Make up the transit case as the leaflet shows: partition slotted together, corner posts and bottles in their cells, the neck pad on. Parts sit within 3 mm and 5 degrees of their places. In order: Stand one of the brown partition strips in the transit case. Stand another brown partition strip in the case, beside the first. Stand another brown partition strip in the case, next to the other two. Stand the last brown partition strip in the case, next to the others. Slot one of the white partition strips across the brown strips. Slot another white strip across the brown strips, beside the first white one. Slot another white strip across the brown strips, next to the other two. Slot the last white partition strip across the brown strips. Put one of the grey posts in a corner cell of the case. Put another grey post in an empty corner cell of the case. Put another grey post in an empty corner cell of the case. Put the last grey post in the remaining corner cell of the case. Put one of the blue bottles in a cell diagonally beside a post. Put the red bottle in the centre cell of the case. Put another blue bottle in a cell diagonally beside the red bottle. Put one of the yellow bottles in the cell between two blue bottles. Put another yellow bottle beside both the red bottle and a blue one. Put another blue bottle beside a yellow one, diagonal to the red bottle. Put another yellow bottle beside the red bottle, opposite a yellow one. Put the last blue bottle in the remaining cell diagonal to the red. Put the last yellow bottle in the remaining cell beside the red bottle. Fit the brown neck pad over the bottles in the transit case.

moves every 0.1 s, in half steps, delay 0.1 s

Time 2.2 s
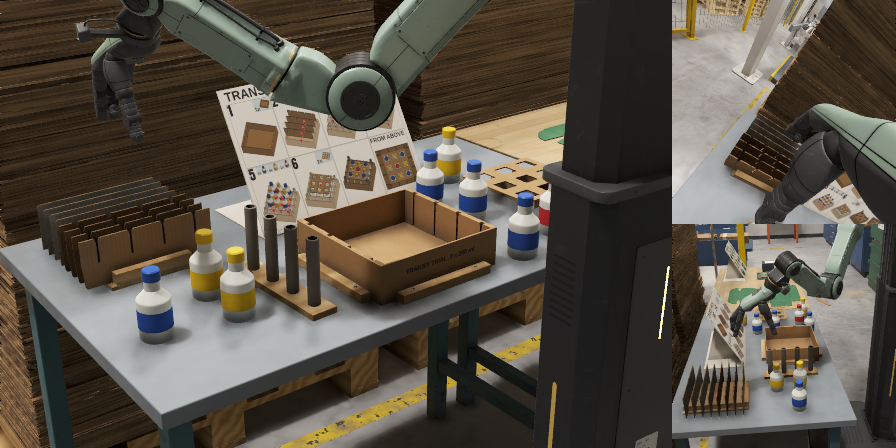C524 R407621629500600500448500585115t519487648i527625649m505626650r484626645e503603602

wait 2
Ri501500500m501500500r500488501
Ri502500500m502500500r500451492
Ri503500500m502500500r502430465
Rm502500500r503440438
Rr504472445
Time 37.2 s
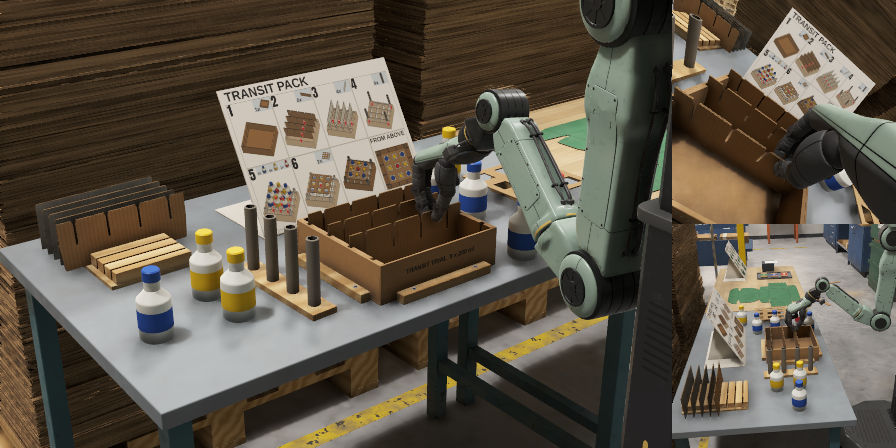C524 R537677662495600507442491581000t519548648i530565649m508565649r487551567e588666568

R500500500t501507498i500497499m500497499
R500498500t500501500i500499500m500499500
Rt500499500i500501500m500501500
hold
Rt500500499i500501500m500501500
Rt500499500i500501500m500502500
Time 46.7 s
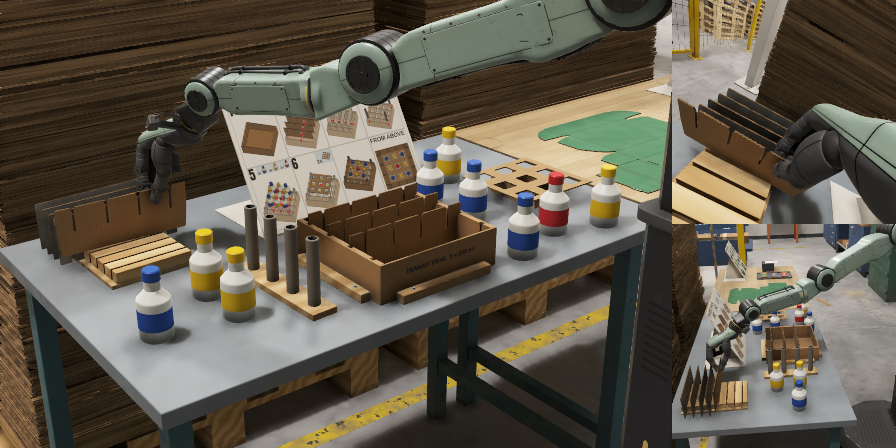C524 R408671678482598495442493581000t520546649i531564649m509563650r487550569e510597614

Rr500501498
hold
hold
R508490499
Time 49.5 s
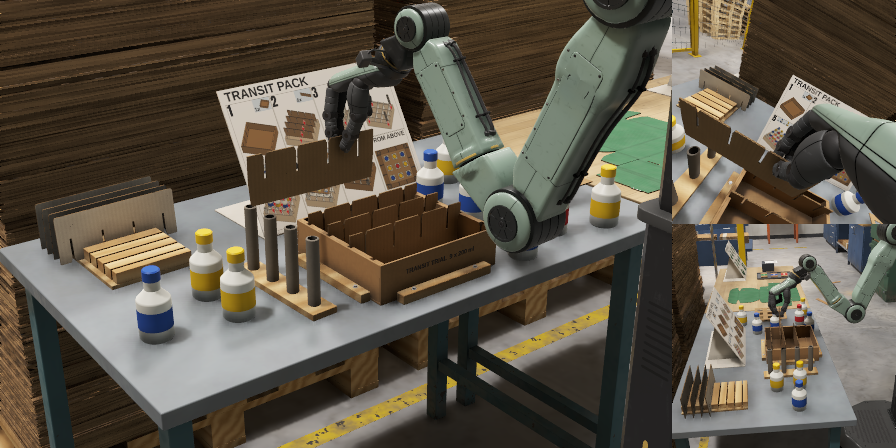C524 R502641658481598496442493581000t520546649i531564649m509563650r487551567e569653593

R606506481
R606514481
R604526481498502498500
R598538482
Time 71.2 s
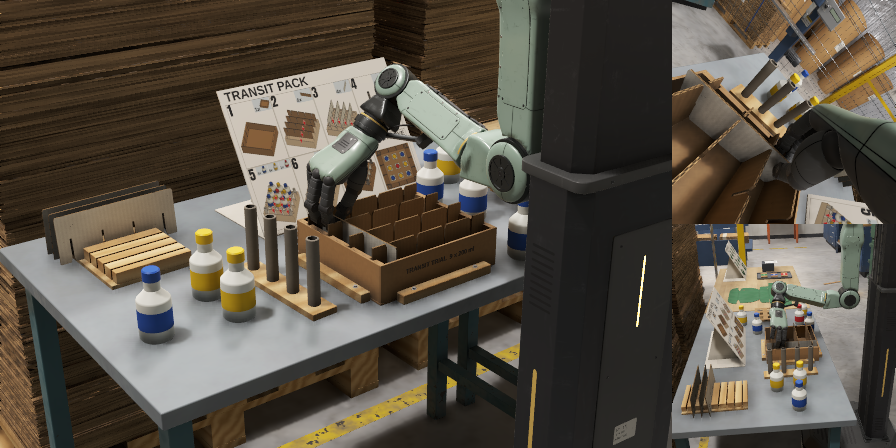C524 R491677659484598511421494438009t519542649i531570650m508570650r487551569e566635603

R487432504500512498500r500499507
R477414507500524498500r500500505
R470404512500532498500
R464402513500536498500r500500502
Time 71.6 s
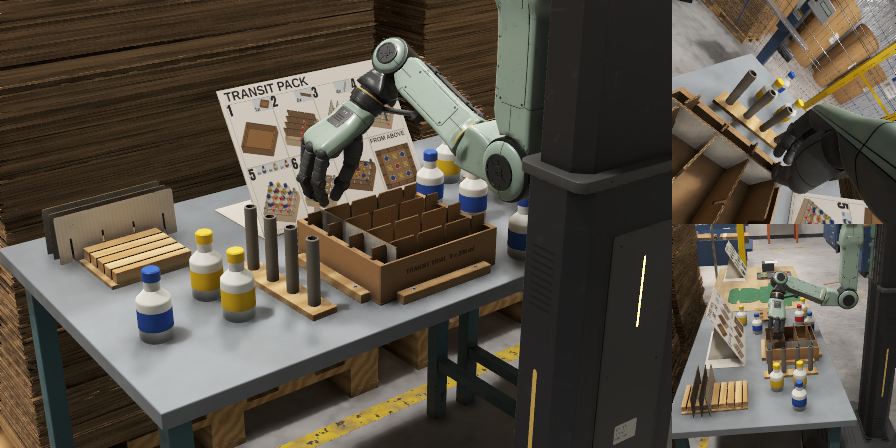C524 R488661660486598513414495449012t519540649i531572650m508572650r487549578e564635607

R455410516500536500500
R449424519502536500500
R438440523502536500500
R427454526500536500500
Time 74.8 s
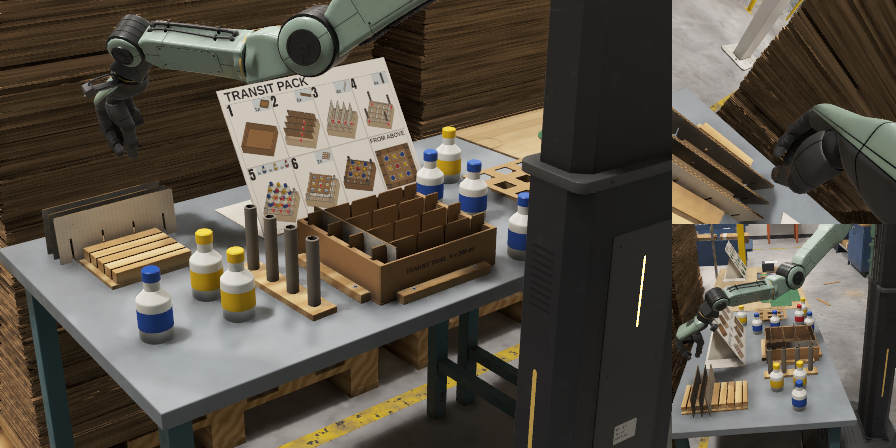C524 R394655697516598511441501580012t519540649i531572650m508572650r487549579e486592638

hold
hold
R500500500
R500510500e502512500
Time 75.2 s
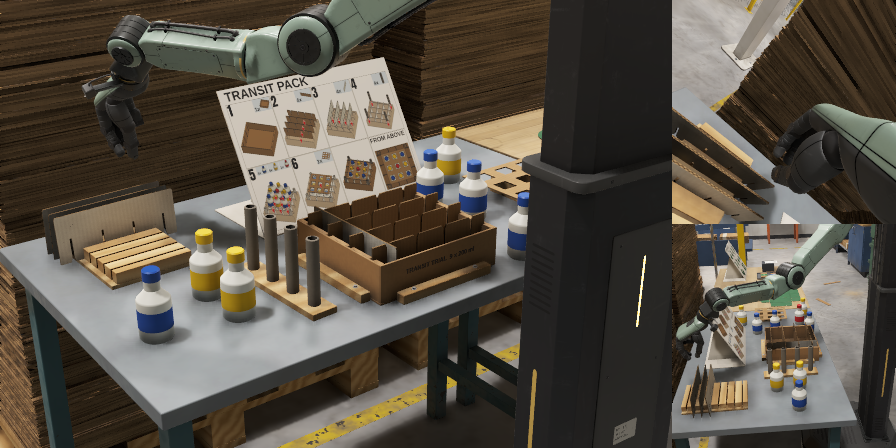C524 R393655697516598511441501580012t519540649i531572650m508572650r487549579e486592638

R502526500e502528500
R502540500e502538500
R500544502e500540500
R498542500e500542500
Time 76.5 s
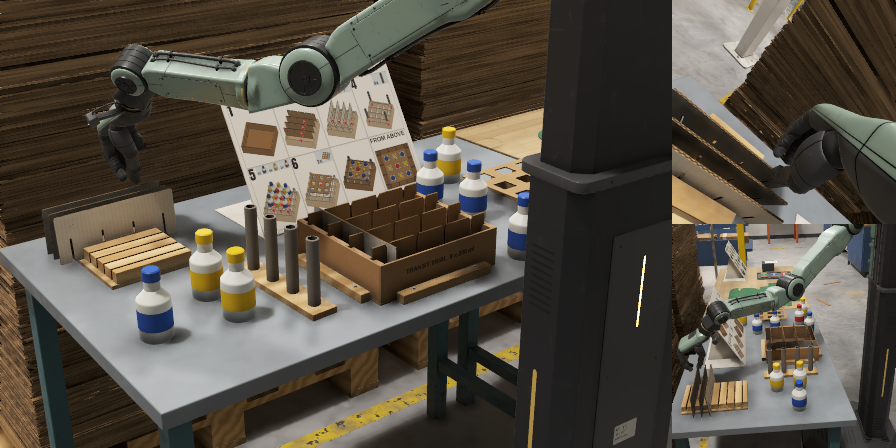C524 R393670697516598511440501580012t519540649i531572650m508572650r487549579e486605638

R500526498
R500526500
R500522500
R500512500
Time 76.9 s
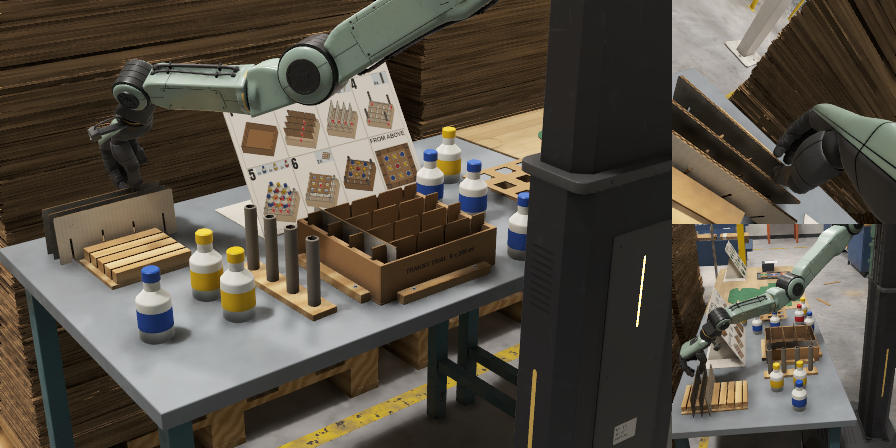C524 R393676697516598511440501580012t519540649i531572650m508572650r487549579e485603638

hold
hold
hold
hold
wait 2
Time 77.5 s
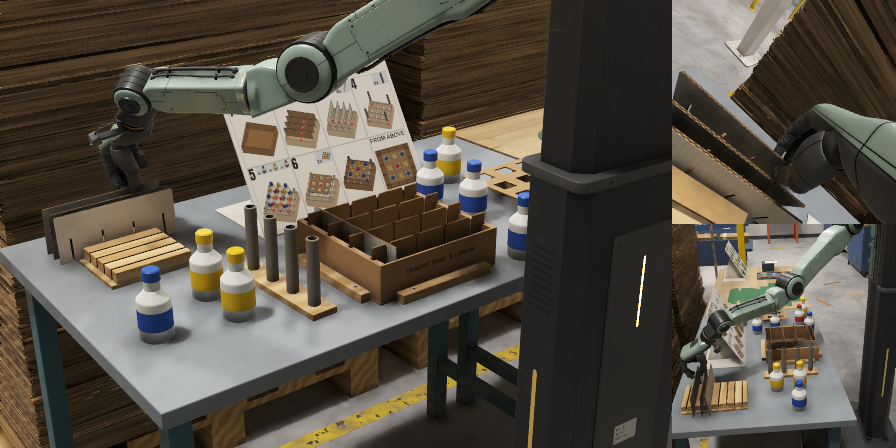C524 R393677697516598511440501580012t519540649i531572650m508572650r487549579e485603638

R500498500
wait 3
Rt500504500i500497500m500496500
Rt500505500i500496500m500494500
Rt500505500i500496500m500494500
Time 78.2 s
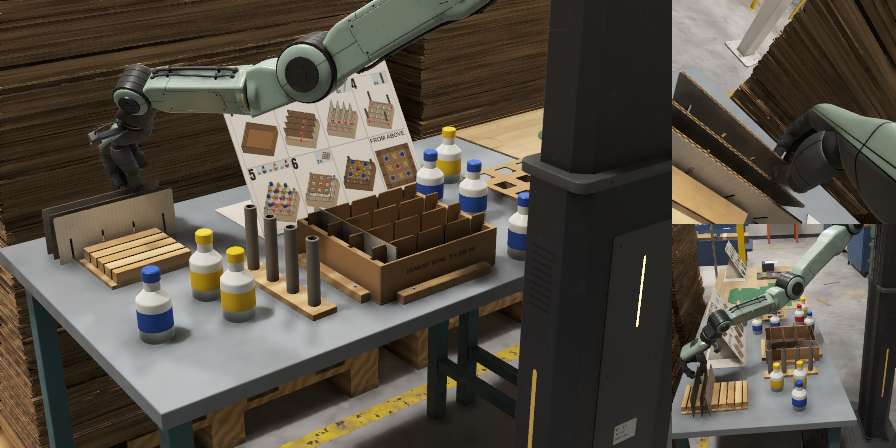C524 R393677697516598511440501580007t519543649i531569650m508569650r487549579e485603638

Rt500505500i500495500m500494499
Rt500505500i500496500m500495499
Rt500500499i500495500m500499500
Rt500504499i499499500m499498499
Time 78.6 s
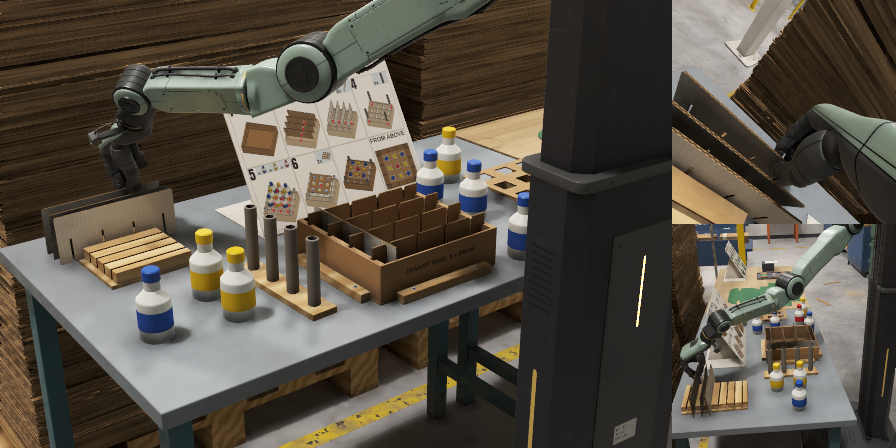C524 R393677697515598511440501580000t519546649i531565650m509565650r487549579e485603638

Rt501510496i498497498m499495497r500500498
Rt502517494i498496497m499493496r500500496
Ri499494497
Rm499492497r500500497
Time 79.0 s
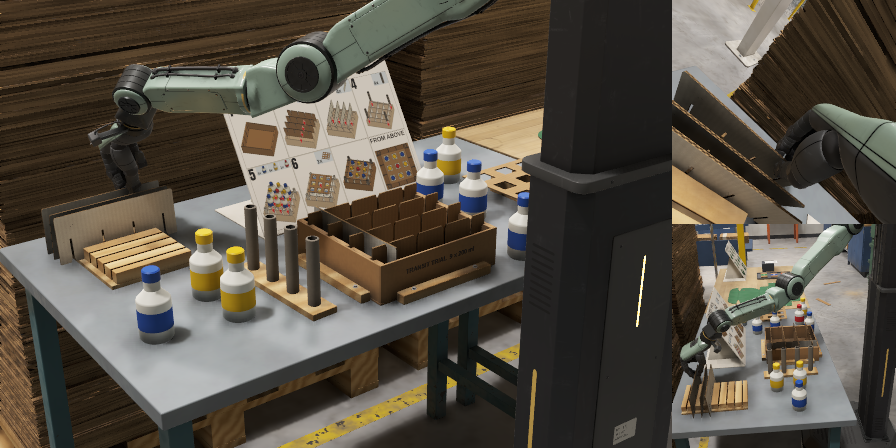C524 R393677697516598511440501580000t519548648i530565649m508565650r487549576e485603638

Rr500500497
Rr500500497
Rt501514495m500492496r500500497
Rr500501497
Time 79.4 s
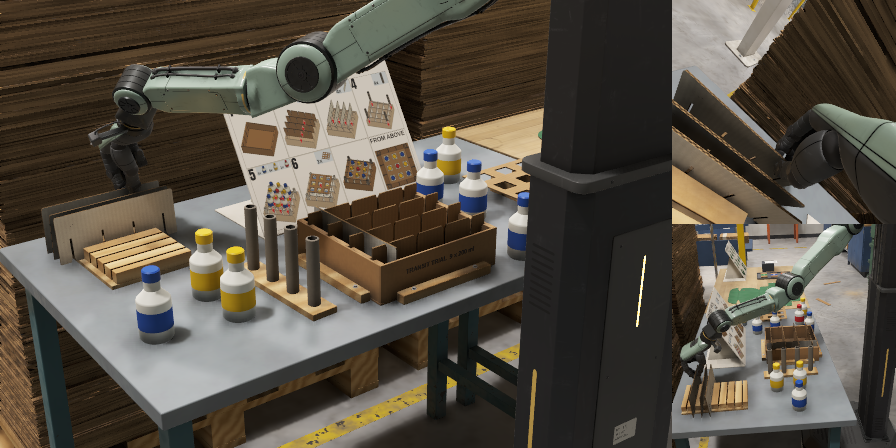C524 R393677697516598511440501580000t519547648i531565649m508564650r487549572e485603638

R500494500
R500482500r500501497e504490499
R500468500e504476499
R500452500e504470499
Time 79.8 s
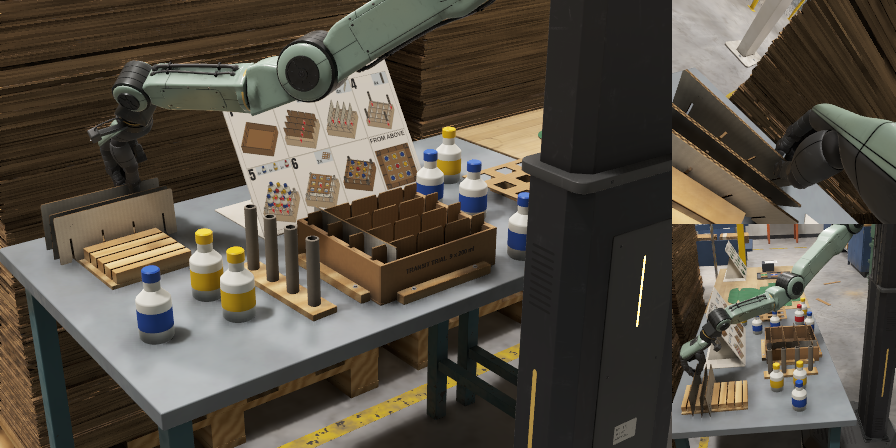C524 R393673697515598511440500580000t519547648i531565649m508564650r487550569e485601638

R502460500r500502499e504468499
R500466500e502466500
R500468502500500500500e502466500
R500466502e502464500
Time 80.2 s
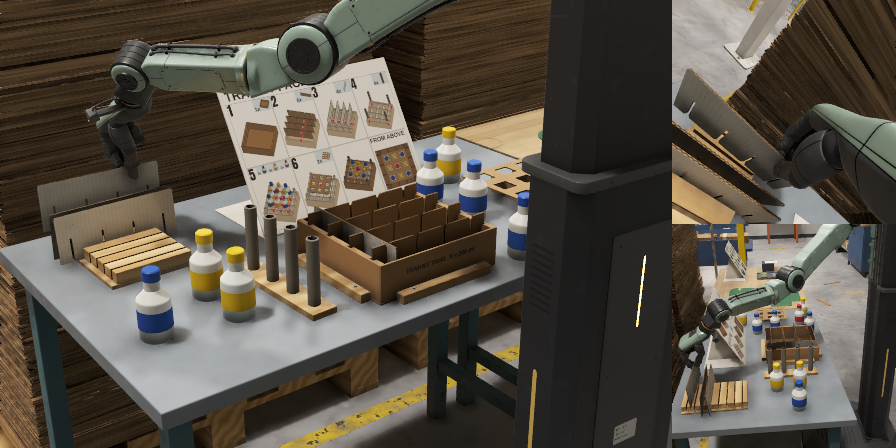C524 R393664697515598511440500580000t519547648i531565649m508564650r487552568e486594638

R502466500e500462500
R500464498e500462500
R500472500e498462500
R500488500e498472500
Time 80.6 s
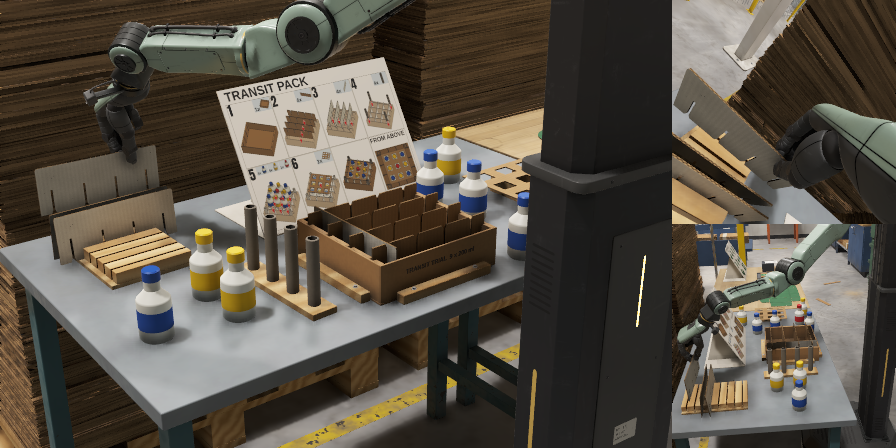C524 R393657697515598511440500580000t519547648i531565649m508564650r487552568e485585638

Re500488500
hold
hold
hold
R502476500500492500500
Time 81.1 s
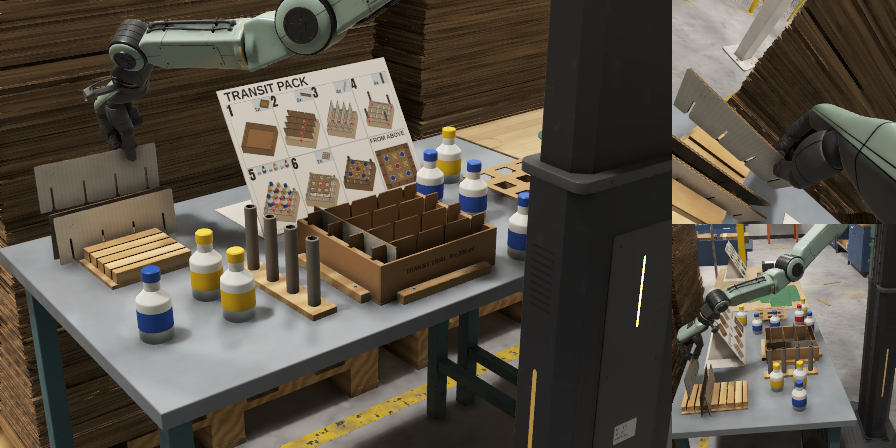C524 R393657697515598511440500580000t519547648i531565649m508564650r487552568e485584638

R504454499502484500500
R512448498502480500500
R519448495500478500500
R523448493500478500500
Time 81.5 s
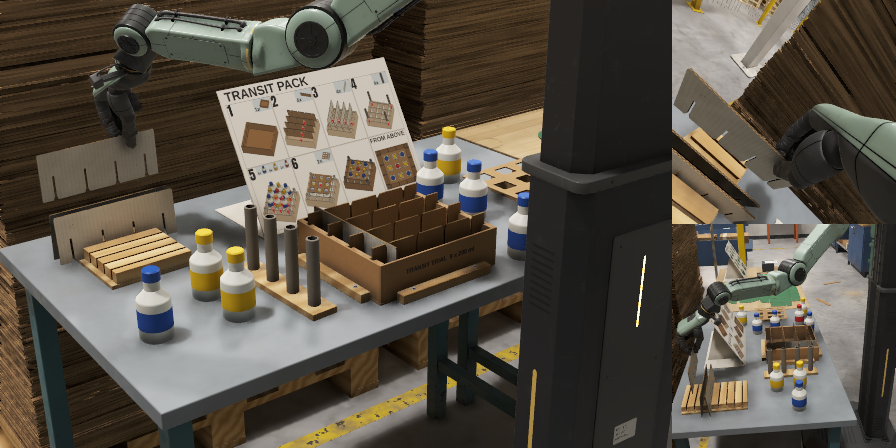C524 R395647696513598514430499572000t519547648i531565649m508564650r487552568e492593637

R533452493500474500500
R544458488500472500500
R557466486500472500500
R569476482498470500500
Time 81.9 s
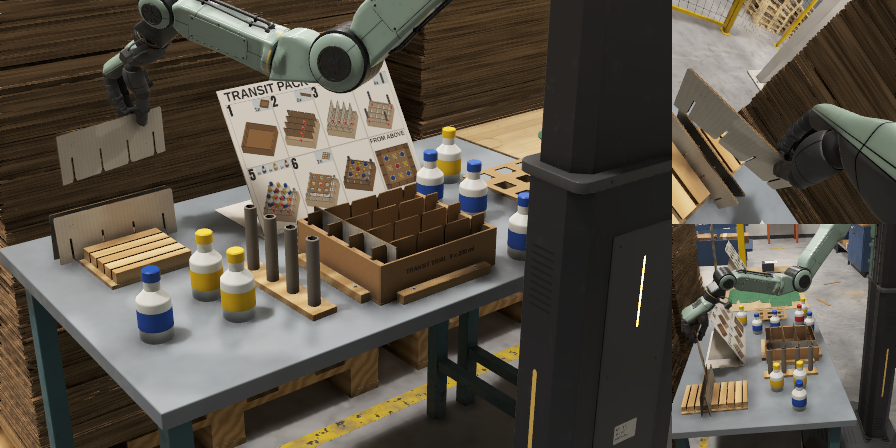C524 R403637694509598517417498556000t519547648i531565649m508564650r487552568e503603636

R582486480498470500500
R594494477500468500500
R600500476500468500500
R603502475498468498500
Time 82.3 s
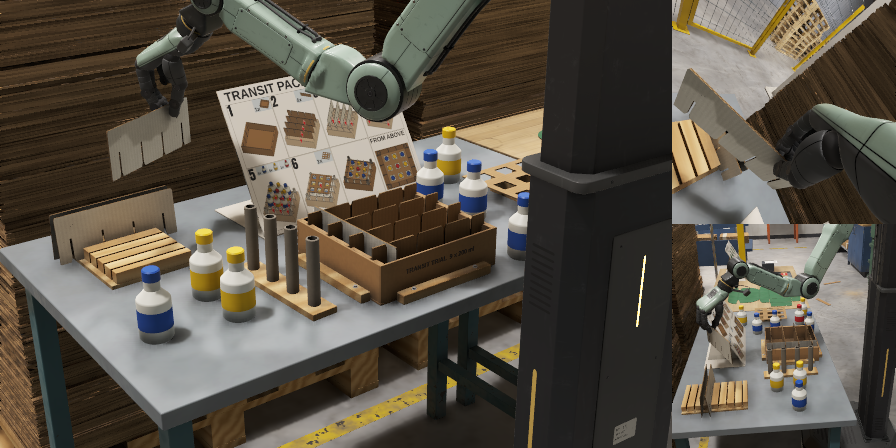C524 R419634690504598519408496538000t519547648i531565649m508564650r487552568e516612634

R603502475498466498500
R603502475498466500500
R603504475498468500500
R603508475498468498500
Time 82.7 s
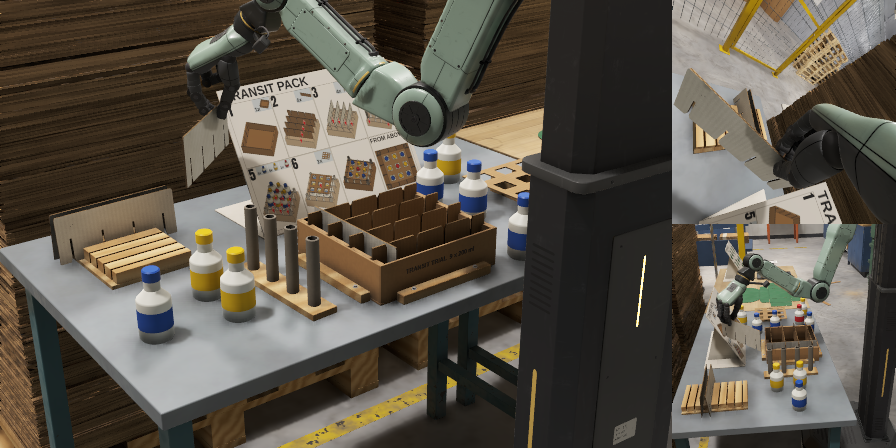C524 R444634683497598520401495510000t519547648i531565649m508564650r487552568e538622628

R603512475496466497500
R603516475496466497500
R600520476498466498500
R599526476498466500500
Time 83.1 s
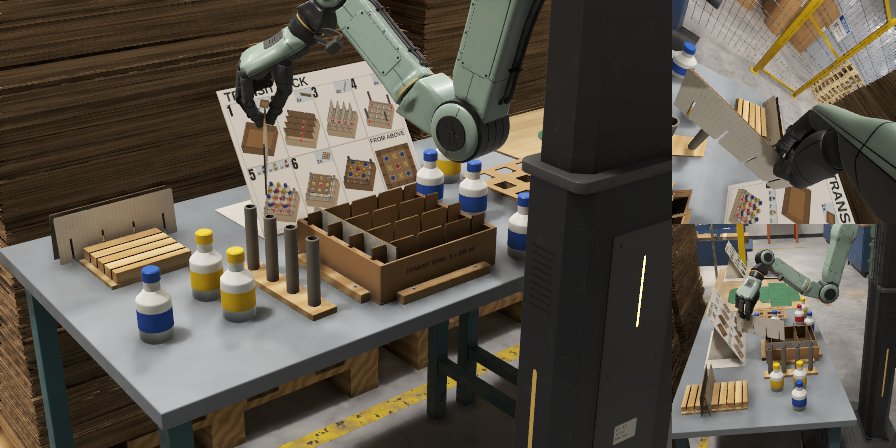C524 R464636678492598519401495487000t520547648i531565649m508564650r487552568e548625623

R599532476498466500500
R598536478498466498500
R594540479496466497500
R588544481496468497500
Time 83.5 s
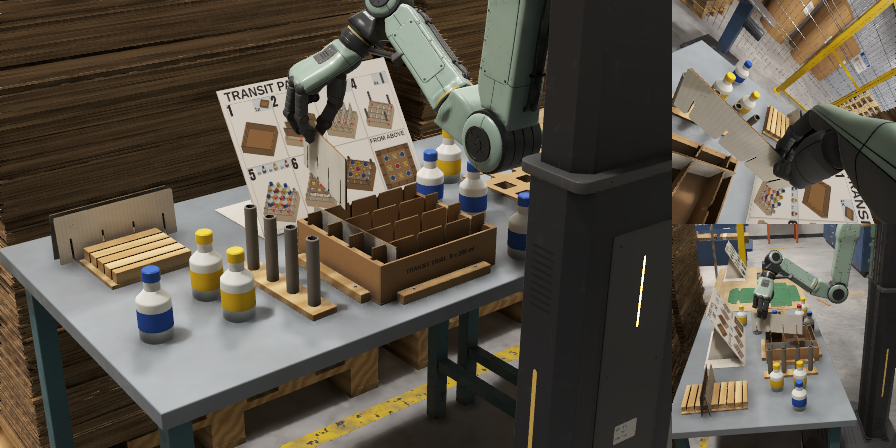C524 R488643672486598516409494459000t520547648i531565649m508564650r487552568e560627613

R578544481498472498500
R557534486498480498500
R536522491498486498500
R517512496
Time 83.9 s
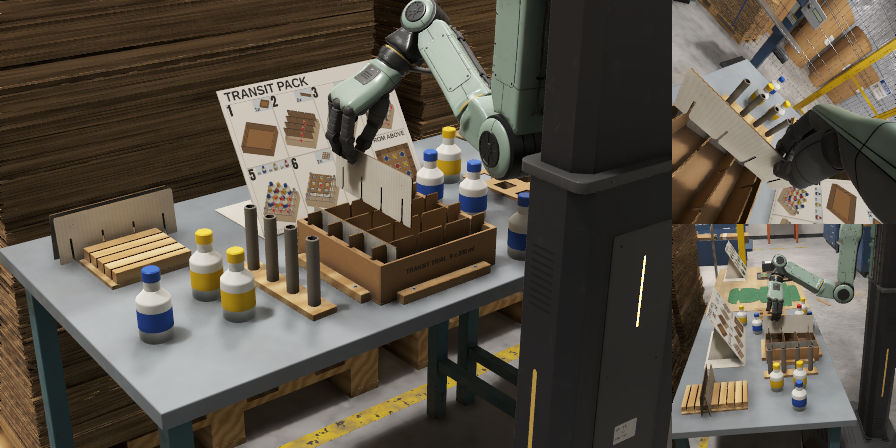C524 R502650668483598513418493444000t520547648i531565649m508564650r487552568e563628608

hold
hold
hold
R500508502500498498500
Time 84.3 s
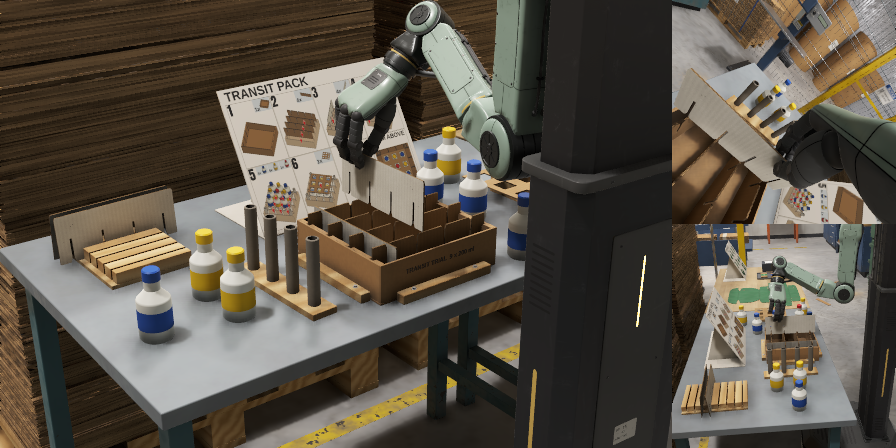C524 R504652668483598512419493441000t520547648i531565649m508564650r487552568e563628608

R500516502502494498500
R502522498506496503500
R503526496507498505500
R503526496
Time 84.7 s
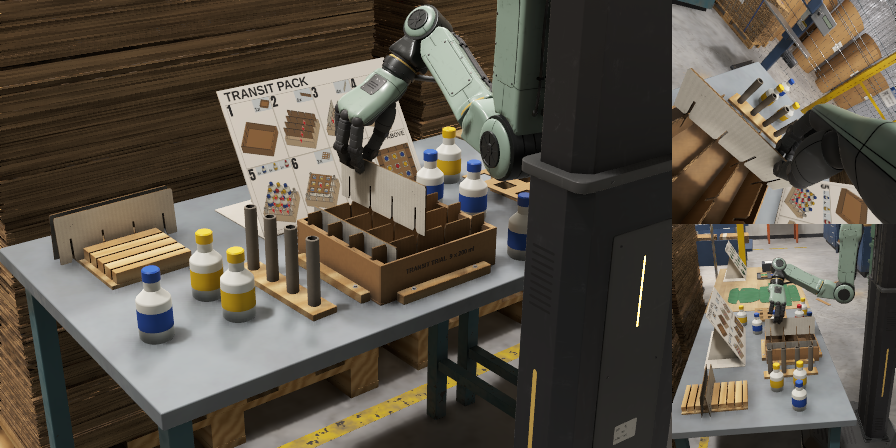C524 R504656668482597514421495439000t520547648i531565649m508564650r487552568e564628605

R502522498
R503516496
R503508494
R502510498498500498500
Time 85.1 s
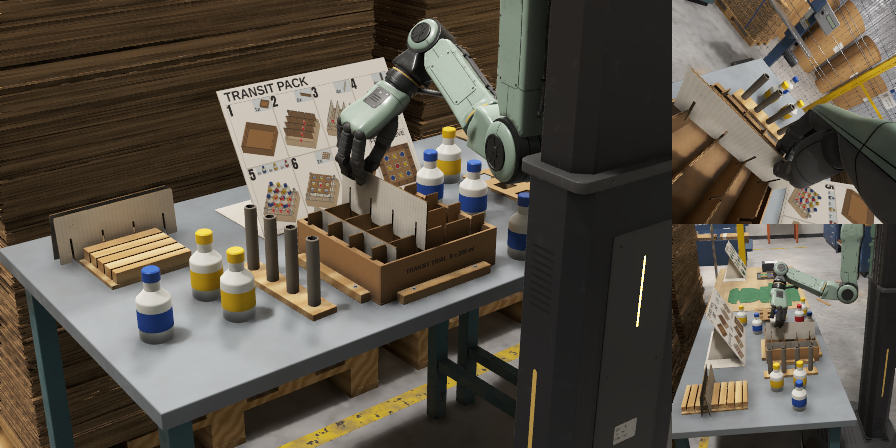C524 R505660667481597515421495439000t520547648i531565649m508564650r487552568e565628603

R497516504495500495500
R495524505495500495500
R497528506496500497500
R497526504
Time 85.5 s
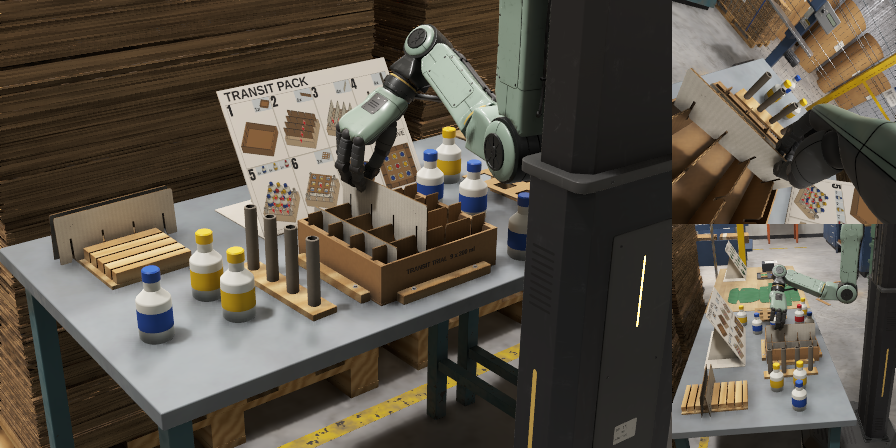C524 R504665668484598512421495439000t520547648i531565649m508564650r487552568e564628605

R498524502
R500528500
R500532500
R500536500
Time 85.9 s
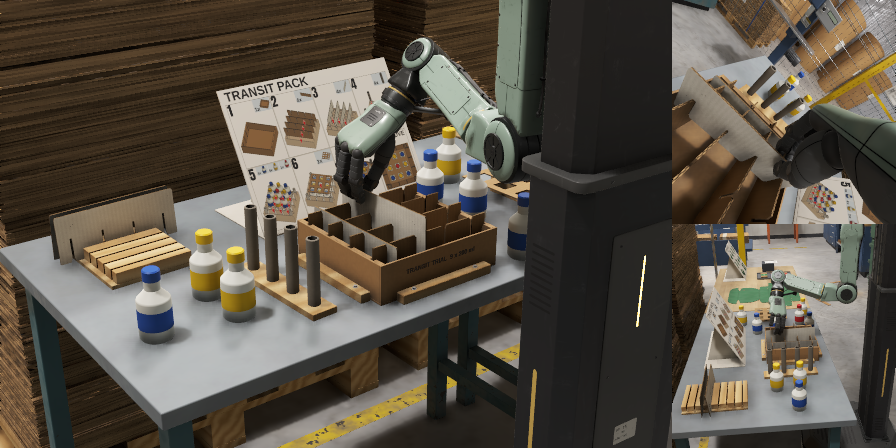C524 R504671668484598512421495439000t520547648i531565649m508564650r487552568e564628605

R500536500
R500528500
R500518500
hold
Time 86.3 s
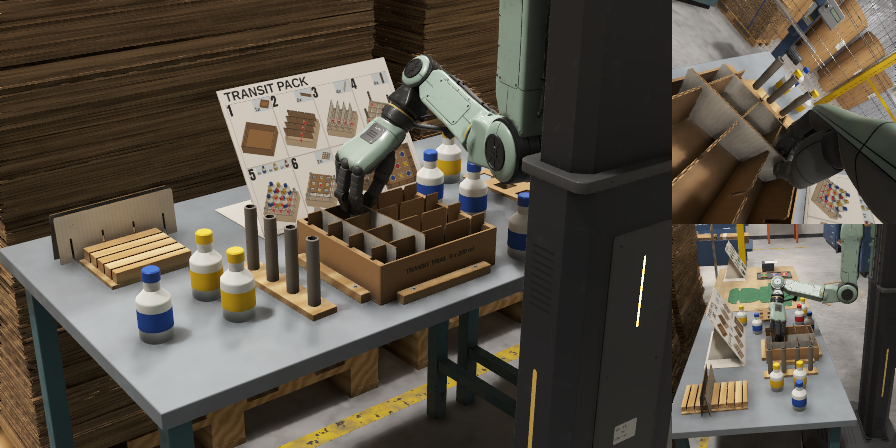C524 R504678668484598512421495439000t520547648i531565649m508564650r487552568e565628604

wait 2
Rt500507498i499497499m499496498
Rt500499500i500499500m500499500
Ri500501500m500501500
R500500500
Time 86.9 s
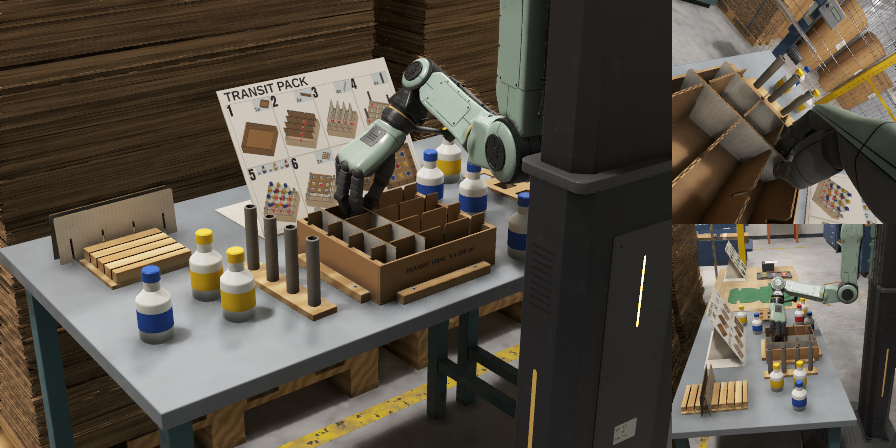C524 R504678668484598512421495439000t519546649i531565650m508564650r487552568e565628604

Rt500500499i500501500m500501500
Rt500499500i500502500m500501500
Rt500496500i500505500m500505500
R500496500t500495500
R500478500t500497500i500502500m500505500r500499503
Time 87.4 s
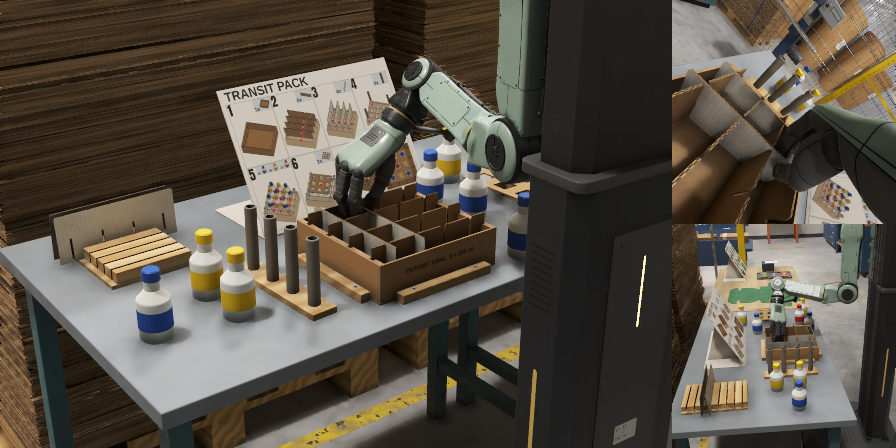C524 R504678668484598512421495439008t519542648i531570649m508569650r487552568e565628604

R498456500500502500500i500501500r500497507
R486434502500512500500r500497508
R471416506500524498500r500498507
R463408507500532498500r500499505
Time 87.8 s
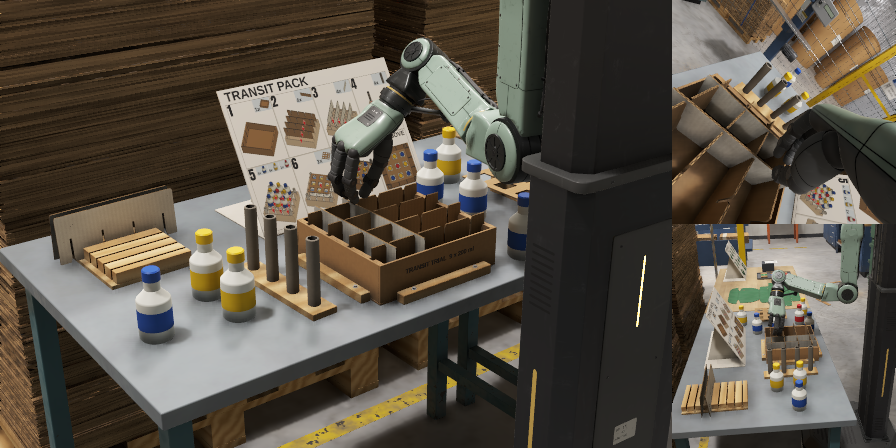C524 R501664669486598514416496447011t519541648i531571649m508572650r487549576e564628605

R454410507500534500500r500500503
R444420510500536500500
R435434515500536500500r500500501
R425454515500536502500
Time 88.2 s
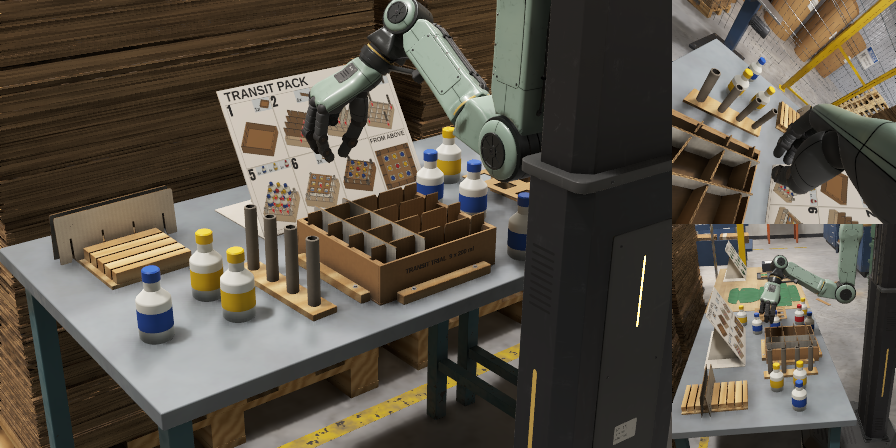C524 R489646671492598517404497472011t519541648i531571649m508572650r487548579e562628609

R415468518500536502500
R404484518500536500500
R396496521500536500500
R394500521502536500500
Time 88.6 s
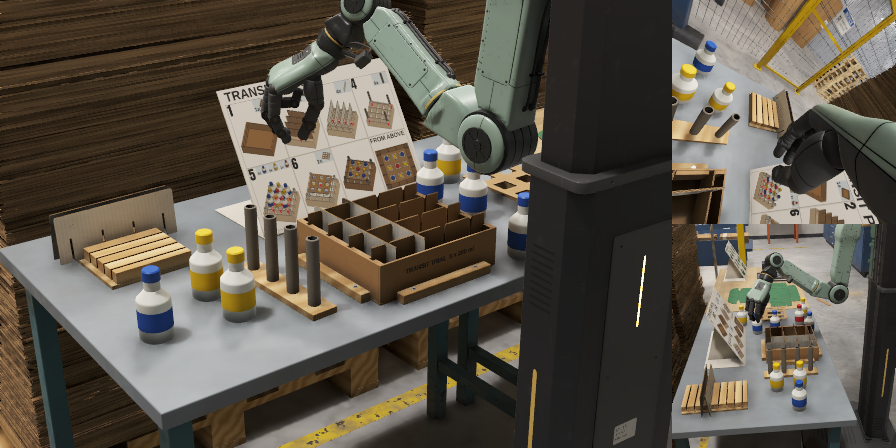C524 R468642676498598518400498500011t519541648i531571649m508572650r487548580e553627617

R394502521502536500500
R396504521502536502500
R396506523502536502500
R398512521502536500500
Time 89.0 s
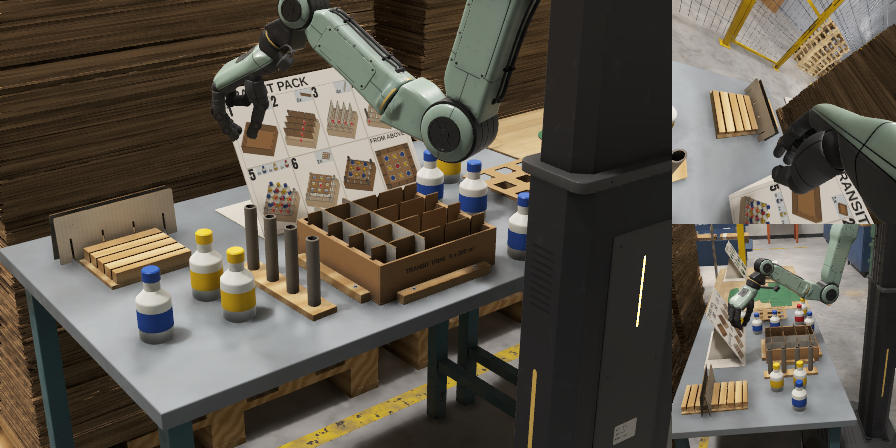C524 R445642681504598518404498528011t519541648i531571649m508572650r487548580e538623624

R400520522502536500500
R402526522502536500500
R404528520500536500500
R415530518500532500500
